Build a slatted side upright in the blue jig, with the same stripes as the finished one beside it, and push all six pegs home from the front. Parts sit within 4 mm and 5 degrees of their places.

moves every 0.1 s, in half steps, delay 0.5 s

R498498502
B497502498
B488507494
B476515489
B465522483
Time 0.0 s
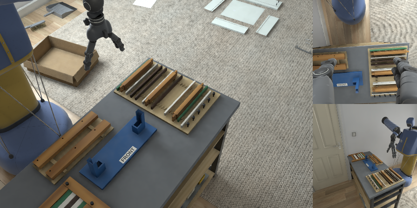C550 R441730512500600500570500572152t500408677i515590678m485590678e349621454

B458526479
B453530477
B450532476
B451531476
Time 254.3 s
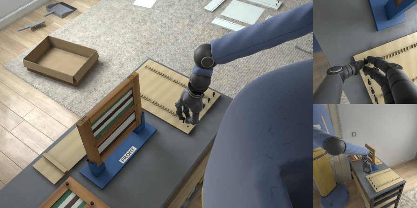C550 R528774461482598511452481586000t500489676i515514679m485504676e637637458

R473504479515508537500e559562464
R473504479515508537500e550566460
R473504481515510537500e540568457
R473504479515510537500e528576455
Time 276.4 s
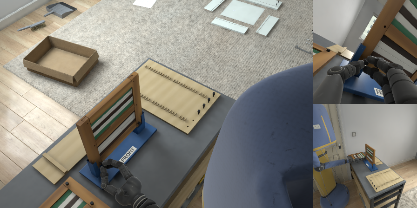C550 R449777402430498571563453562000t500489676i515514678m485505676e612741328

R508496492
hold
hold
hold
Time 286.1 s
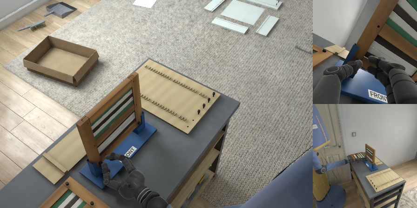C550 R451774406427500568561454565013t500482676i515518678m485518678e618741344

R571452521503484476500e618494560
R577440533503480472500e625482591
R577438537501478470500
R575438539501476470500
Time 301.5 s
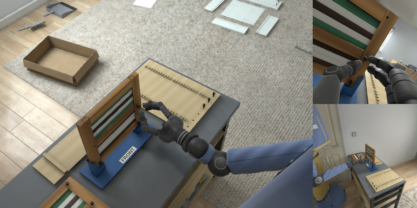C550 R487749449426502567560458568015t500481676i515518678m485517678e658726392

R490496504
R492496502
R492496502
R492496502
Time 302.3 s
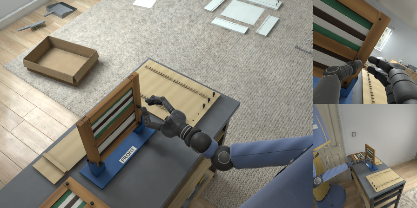C550 R489745453426502567560458568015t500481676i515518678m485517678e661725394

Re496498504
hold
Rt500500501
hold
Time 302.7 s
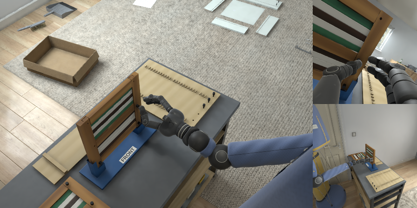C550 R487745454426502567560458568015t500481676i515518678m485517678e659724395

hold
R504498494t500499501
R515498487t500497500i500502500m500502500
R533498475500500498500
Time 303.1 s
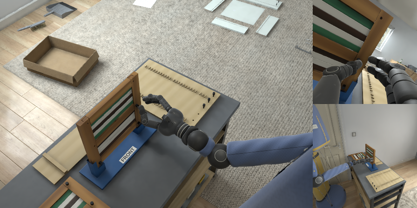C550 R487745455426502567560458568014t500481676i515518678m485517678e658724395

R547500472500496494500
R546502488503490486500e567468531
R542508512503484476500
R535512525501480472500
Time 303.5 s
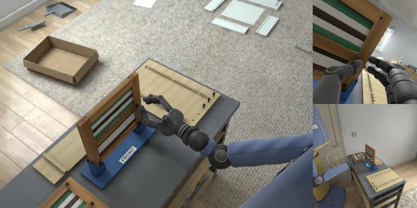C550 R488745454426502567560458568014t500481677i515518678m485517678e659724395

R533512527501478470500
R533510525503478470500
R535508525503478470500e553420572
R535508525501476468500e545416572
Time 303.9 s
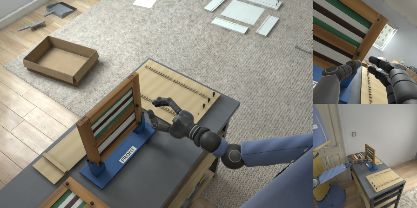C550 R497746451423508563553452571018t500479677i515520678m485519678e669721396

R535510527501476468500e538420563
R535510527501478468500e530424559
R533510525501478468500
R533510527501478468500
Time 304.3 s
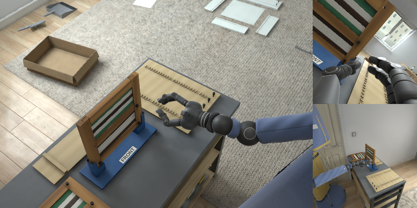C550 R505750457418525551530442576018t500479677i515520678m485519678e683708409

R531510527501478468500
R533510527501478468500
R533510525501478468500
R533510527501478468500e482438549
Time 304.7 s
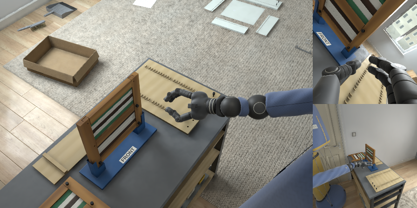C550 R513753462418543538503437578019t500479677i515520678m485519678e691692423

R531508527501478468500
R531508527501478468500
R531510525499478468500
R531510525501480468500
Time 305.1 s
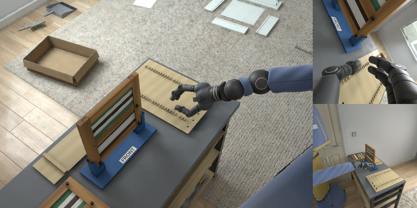C550 R521756468425561526476438575019t500479677i515520678m485519678e693679433

R529510525501480468500
R529510525501478466500
R529510525501478466500e440456540
R527510525501480468500e439458538
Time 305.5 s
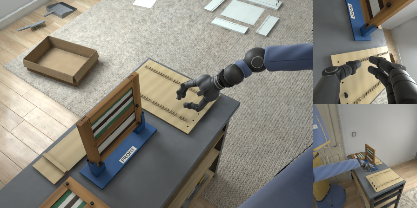C550 R529759474437576516451445568019t500479677i515520678m485519678e689667442

R529510525503480468500
R529510525503478468500
R529510525503478468500
R529512523501480466500
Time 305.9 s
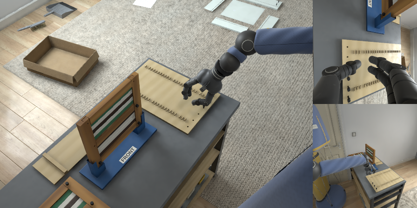C550 R537763480454589508430458558019t500479677i515520678m485519678e680659449

R525512523501480468500
R523518521503482472500
R521526517503484476500
R512530510503490484500
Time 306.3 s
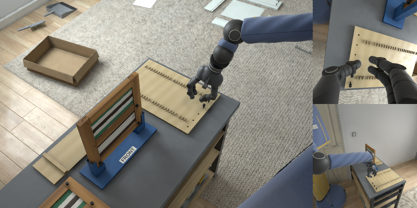C550 R544766486474597504414475545019t500479677i515520678m485519678e669651456

R502530504
R500518498
R498504498500500498500
hold
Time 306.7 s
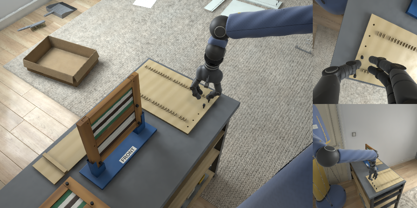C550 R551770491495600503405494531019t500479677i515520678m485519678e655646460

hold
hold
hold
hold
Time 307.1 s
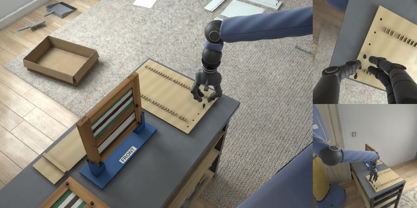C550 R553776492500600504404499529019t500479677i515520678m485519678e649648460

R500510498
R500524496e490512496
R498532496e492514494
R498530498e490516494
R500522498502500500500
R500514498t500504500i500496500m500496500
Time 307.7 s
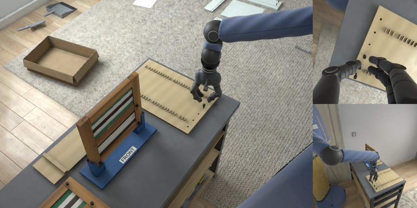C550 R552776492500600504404499529019t500479677i515520678m485519678e648648460

R500506496t500505500m500495500
R498500496t500505500i500496500m500495500
R498498498t500505500i500495500m500495500
R498500498t500505500i500495500m500495500
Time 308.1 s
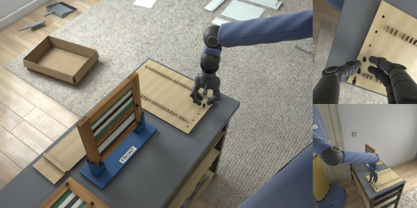C550 R552783492500600503404499528019t500479677i515520678m485519678e646651459

Rt500505500i500495500m500495500
R500498498t500499500i500501500m500495500
Rt500502499i500498499m500499499
Rt500506497i500495497m500497498
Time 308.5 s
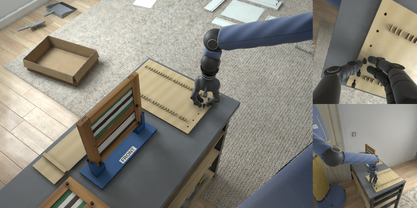C550 R552785492500600504404499528011t500483677i515516678m485515678e646652459

R498496498t500510496i500492497m500496497
R498486498t500510496i500491497m500495498
R500472498t500508497
R500464498
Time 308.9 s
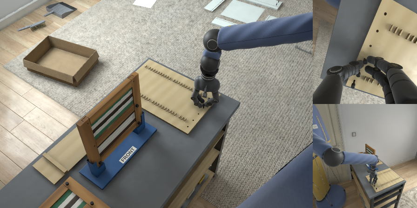C550 R552785492500600504404499528003t500486677i515514679m485510678e646653459

R498460496500502502500i500489496
R485456481498506508500
R471456465497510516500
R456464450499516524500e544508494
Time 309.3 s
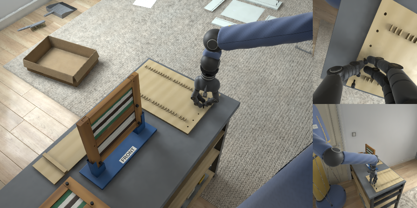C550 R552785492500600504404499528000t500489676i515514678m485506676e646652459

R448476442499520528500
R444482438497520530500
R444482438497522532500
R444482438497522534500
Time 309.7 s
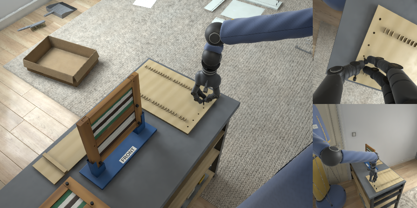C550 R551776491497600504405496530000t500489676i515514678m485505676e650649460

R444482436497520534500e551542470
R444484436497520532500e543542470
R442484436499522534500e539548465
R442484436499522534500
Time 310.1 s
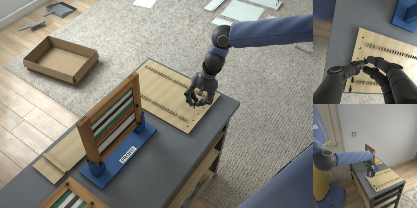C550 R540770479478598505412479543000t500489676i515514678m485504676e660653457

R444484438499522534500
R444484436497522534500
R442484434497522534500e520564455
R440484436499522534500e512564452
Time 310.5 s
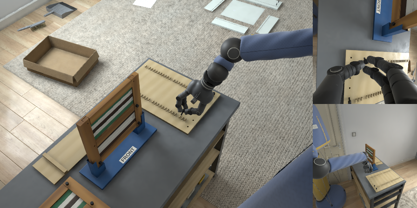C550 R527767466457590508428461557000t500489676i515514678m485504676e669662451

R442486434501522534500e506572446
R442486434501522534500
R442486434499522534500
R440484436499522534500e477582431
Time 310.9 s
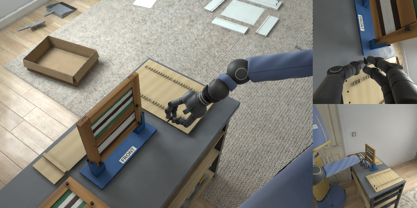C550 R514763452439578515450447568000t500489676i515514678m485504676e675674443

R440488436499524534500e465584427
R442488436501524532500e455586422
R442488434501522532500e447588414
R440486434501524532500e435586406
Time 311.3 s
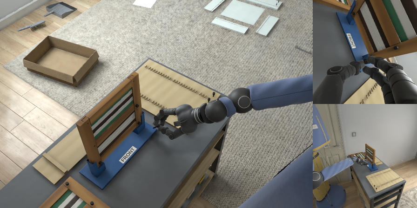C550 R501760439425562526475439575000t500489676i515514678m485504676e675689432

R440486434501524532500e426582401
R440488434501524532500e420576397
R438488434499524534500e412570391
R438486434499524532500e408562387
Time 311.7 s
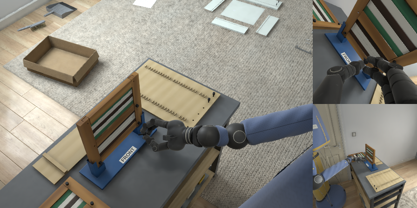C550 R488756426418543537503438578000t500489676i515514678m485504675e668707417

R438486436501524530500e404552388
R438488448501522528500e402538398
R437490462499518524500t500506498i500488496e407524416
R448494488499510514500
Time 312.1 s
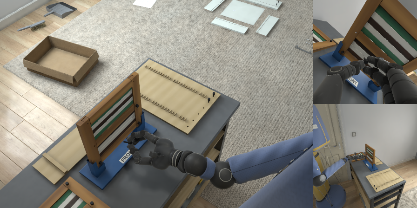C550 R475752412417524551530443577000t500489676i515514678m485504675e652724397

R462496507
R480498509500502500500
hold
hold
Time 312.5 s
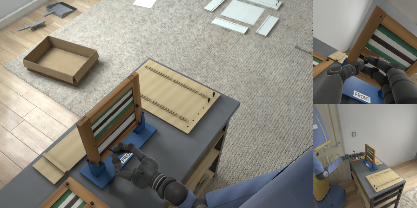C550 R461749400423506563554454570000t500489676i515514678m485504675e632735374

hold
hold
hold
hold
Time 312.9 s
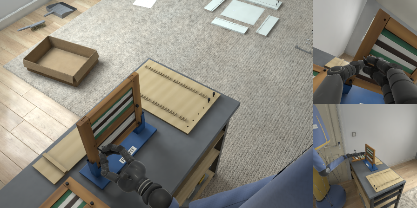C550 R453748400426502567560458568000t500488677i515513678m485504675e621736368

hold
hold
R494500504504502504500
R488504508506504506500
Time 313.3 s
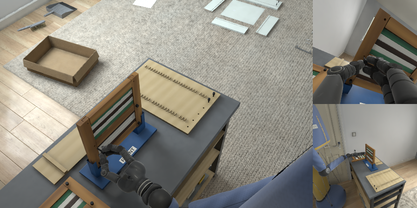C550 R453748400426502567560458568000t500488677i515513678m485504675e621736368

R484504509504504504500
R486502509504502504500
R488500508502502502500
R490498506
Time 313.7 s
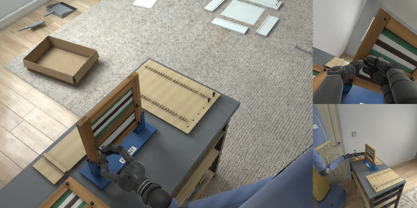C550 R453748400426502567560458568000t500488677i515513678m485504675e621736368

R490498506
R490500506e490496512
R488498506
R490498506
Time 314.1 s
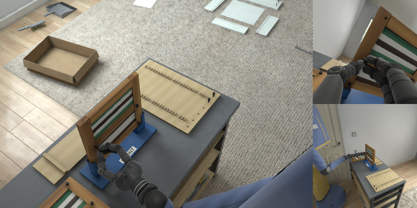C550 R450749402428497569564458565000t500488677i515513678m485504675e617736366

R494498502
hold
hold
hold
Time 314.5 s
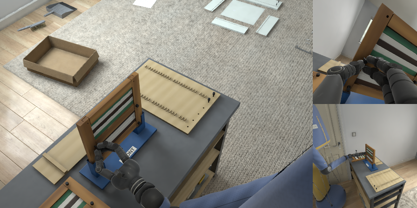C550 R448749404428496569564458564000t500488677i515513678m485504675e614736367

hold
hold
Rt500503499i500494498
Rt500499500i500499500
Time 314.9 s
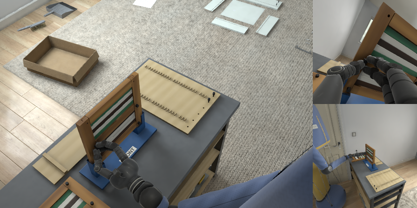C550 R447749404428497569564458564000t500488676i515513678m485504675e613735367

Rt500498500i500501500m500502500
Rt500497500i500502499m500503500
R498498500t500495500i500503499m500505500
Rt500493501i500504499m500508501
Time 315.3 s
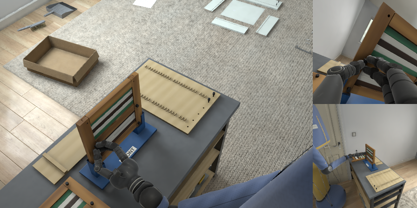C550 R447749404428497569564458565000t500489676i515513678m485504675e613735367

Rt500492501m500509502
Rt500492502i500501500m500508502
Rt500492502i500499500
R498498498t500493502m500503501
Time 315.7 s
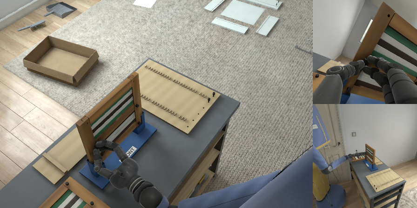C550 R447749405428497569564458564000t500488676i515516679m485505675e613735367

R502500494
R510500488t500494502
R517498485t500498501
R519498483t500503500
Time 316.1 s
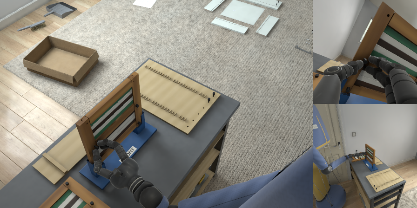C550 R447749405428497569564458564011t500484675i515519678m485514677e613735367

R515498487
R506498492t500504499
hold
hold
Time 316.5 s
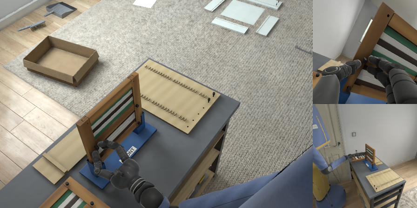C550 R448749404428497569564458564018t500477677i515518678m485517678e614736367

hold
hold
hold
R512488500
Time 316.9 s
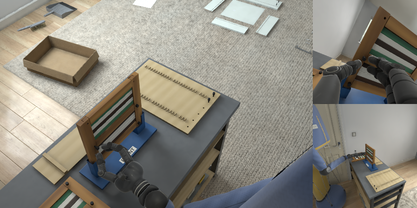C550 R451749401428497569564458564015t500480677i515518678m485517678e617736366

R524478503e525496519
R520480505
R510486506
R498494504
R492498504
R492498502
